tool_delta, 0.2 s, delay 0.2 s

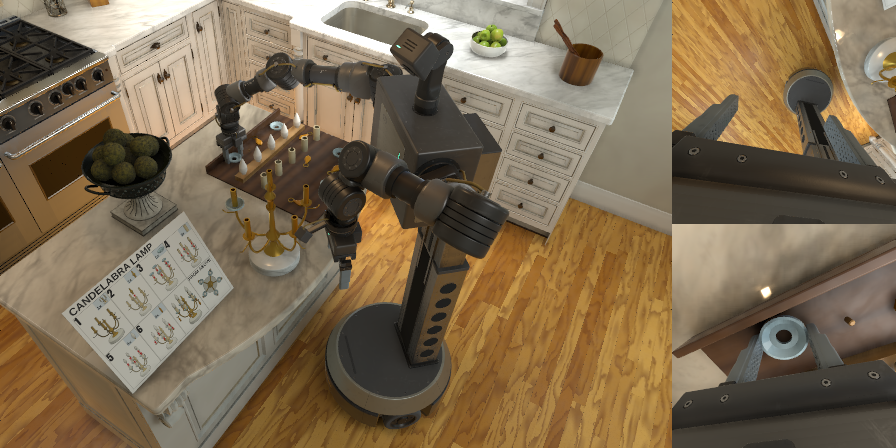R -357 1313 1600, 0 100 0, 68 0 73, 56. L 38 900 733, 0 100 0, -21 0 98, 110. Base. Camera 1341, 3 73 69, 100 -4 0

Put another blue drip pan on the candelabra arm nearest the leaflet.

R484492447500500500492 L500500500 B500500500
